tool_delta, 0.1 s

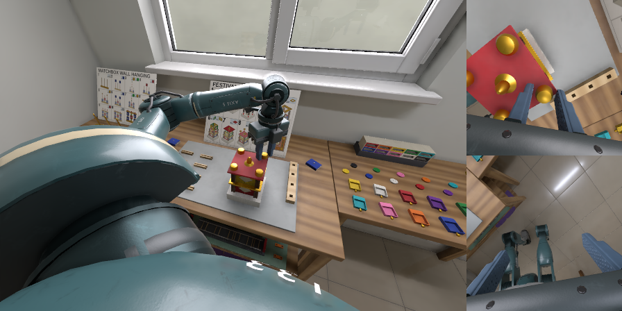R 386 150 -19, 0 100 0, 66 0 -75, 110. L 103 362 410, 1 100 0, 90 -1 43, 33. Base. Head 48 42. Camera 532, 0 67 74, 100 0 0

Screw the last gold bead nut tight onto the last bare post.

R500500500 L500500500500499462467 B500500500
